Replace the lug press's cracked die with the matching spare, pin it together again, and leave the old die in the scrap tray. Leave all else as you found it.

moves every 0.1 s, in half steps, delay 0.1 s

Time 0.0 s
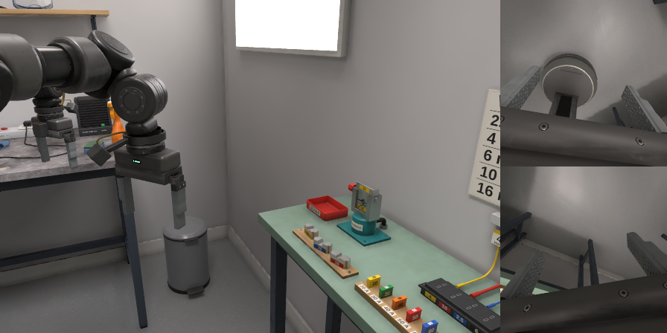C520 R454580406500600500412500548110e420510352 L366585499500600500588500452110e305520476

hold
R497500490506496502500 L500500500503504499500
R493500478516492503500e492512442 L503498499503510497500
R487502464525488506500e492526406 L503496497506516494500
R484504461532484506500e500548388 L504494495509522492500
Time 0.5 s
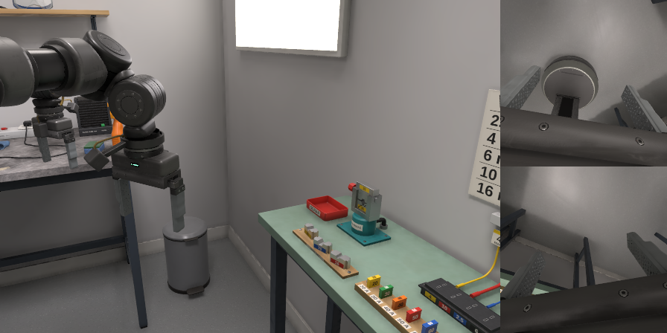C520 R454580403498600507411496545110e420511347 L367585499501600501586500448110e305519476

R484510467536482506500e518578384 L506494496511524491500
R485514476536482506500e522596391 L507496498511526493500
R486516485536482506500 L510496497509526492500
R484516492537482504500 L507494498510524491500e473484506
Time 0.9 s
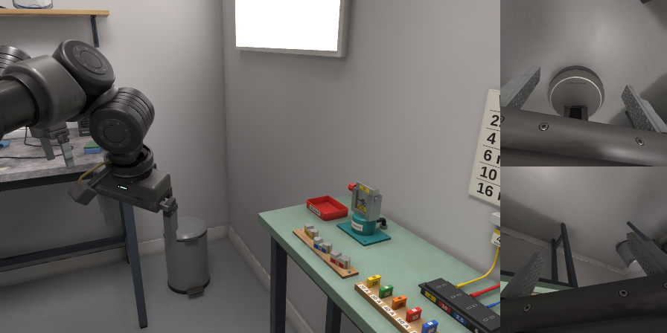C520 R450582397492595531406482530110e422525324 L368584498507599508575500434110e300517478

R483516501535482503500 L505492497510524491500
R480518510535482503500 L505494497511526491500
R480518521535480503500 L507496498510526491500
R481518532535478503500 L509496499509526492500
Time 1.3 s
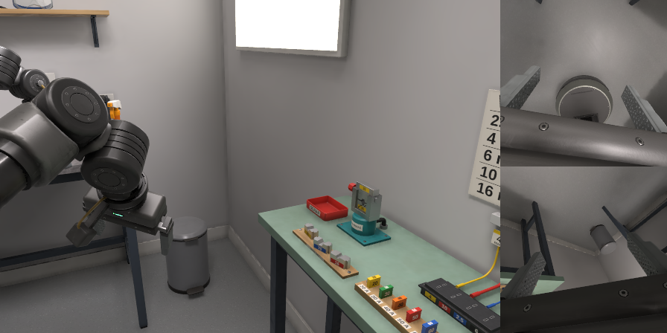C520 R447586397484584552404474512110e426546310 L369582498516598513562501422110e295514479

R478514545533476503500 L507494498509524492500
R473510556531476502500 L506494496511524491500
R468508569527472501500 L506494496511524491500
R466504581525470500500 L505496497510526491500
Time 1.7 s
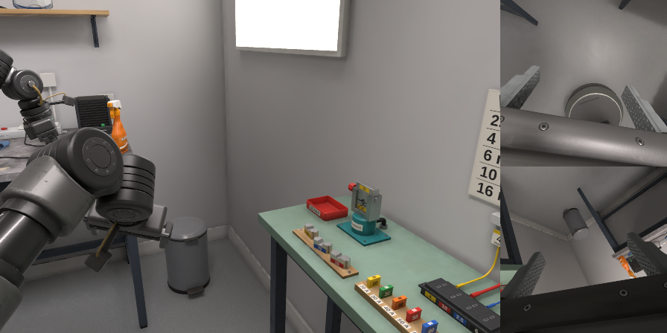C520 R442589407472569566405472489110e431563308 L371581497524596517548504412110e290513481

R463502595520466498500 L508496496509526492500
R461500603512464496500 L507496498509524492500
R462498595506466496500e592584654 L508496496509522492500
R467498578502472494500e569566650 L504496499506518494500
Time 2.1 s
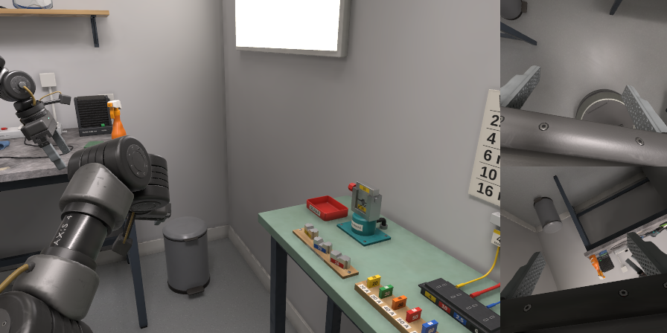C520 R434589426457562565410477463110e445573323 L372580496532593518532508405110e286512483

R470492564499476491500e544520620 L505496497506516494500
R470492557498478489500e525482593 L501494496506516494500e487494500
R474490552494480487500e514454577 L502496494506516496500
R479490550492480487500e509440568 L503496497506516496500
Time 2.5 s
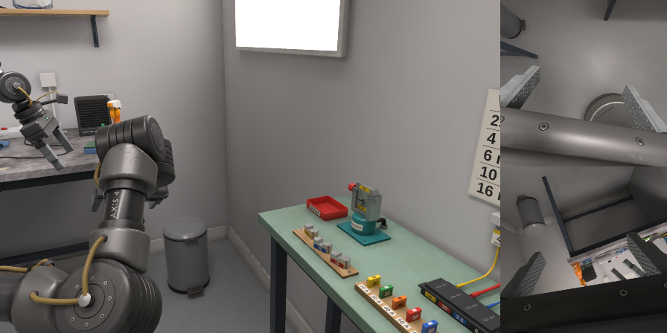C520 R429588440450565557416481448110e455580349 L373580496538590518520511403110e283511485

R479490550491480484500e503432565 L505498497506516494500
R478490552490478480500e495418570 L505496497509520492500
R479486550487476477500e484400577 L504494495509524492500
R483482543484474471500e472386575 L506492494510526491500
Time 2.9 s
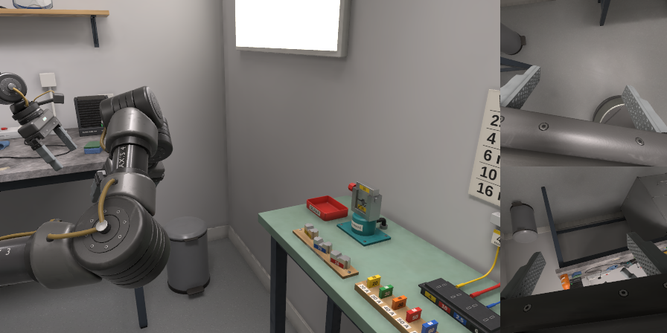C520 R424586450451575544423487437110e456566363 L374579495544588518508516402110e280511486

R486482535482476471500e462384569 L506494496510524491500
R490482528483478469500e450386559 L506496494511524493500
R496480524483480469500e440390558 L506494494511526493500
R500476519485478470500e432396557 L507494492511526491500
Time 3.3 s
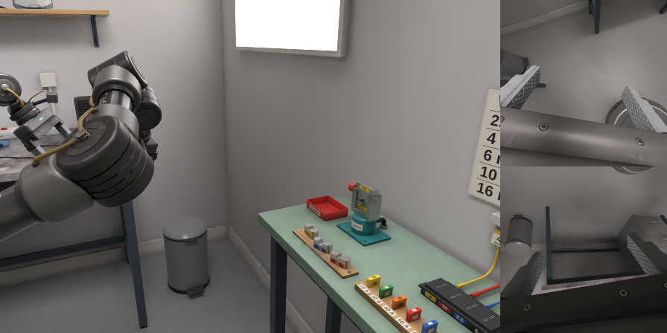C520 R422582457462588527434494426110e449543378 L376578494552584515492523403110e277511488

R501474517485478470500e424402555 L506492494510526491500
R501474515485478470500e417408552 L504494495509524492500
R504474514486478468500e409412550 L506494494509524492500
R506472513486478468500e401418549 L507494492510524491500
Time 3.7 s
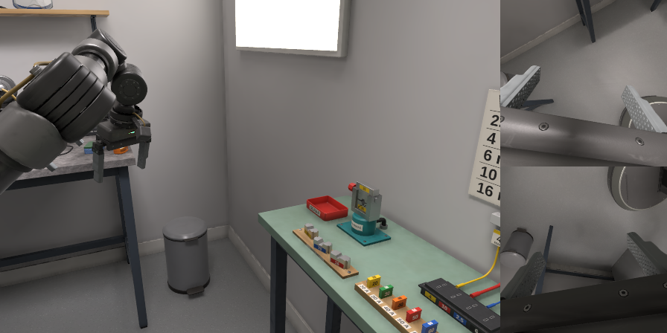C520 R422577461478597512445498416110e434522389 L377577492559580511476531408110e274512491

R509472511487478470500e399428544 L506494494509522492500
R508472509489480475500e409444537 L504496495506518494500
R506478506492486480500e433466528 L503496497504512495500
R506488502 L501498498503506497500
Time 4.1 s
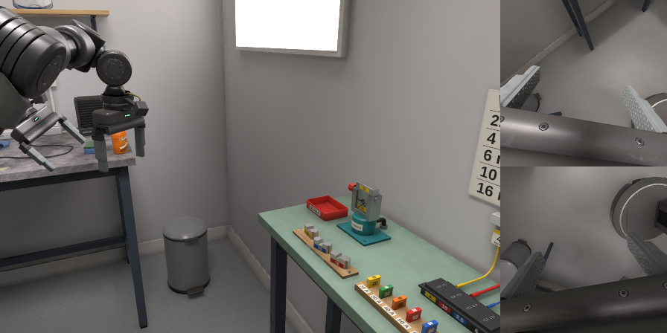C520 R423571463497600502458500409110e414508398 L378576491565576506465537414110e271513493

R504498499497498495500
R503500499 L503500499
R500500500500500500500
hold
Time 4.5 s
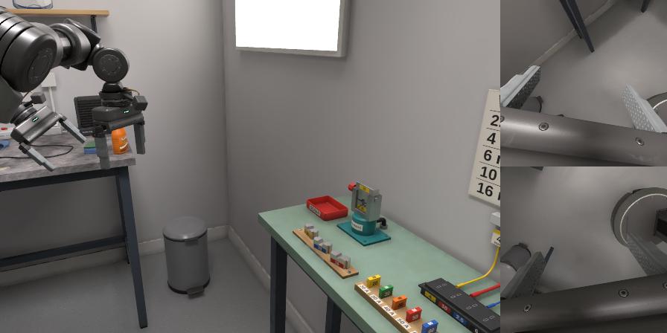C520 R424570463500600500460500408110e409506400 L378575491565575506464538415110e270513494

B500500497
B500500490
R500500500 B500500486
B500500490
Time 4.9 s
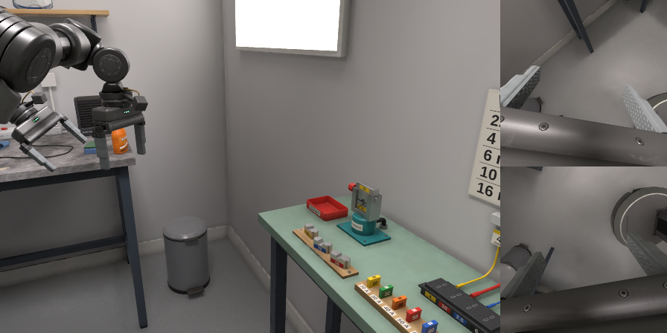C520 R425570461500600500458500409110e409506399 L380575490566575505462538416110e272513494

B503500495
B510500494
B518500489
B525500484
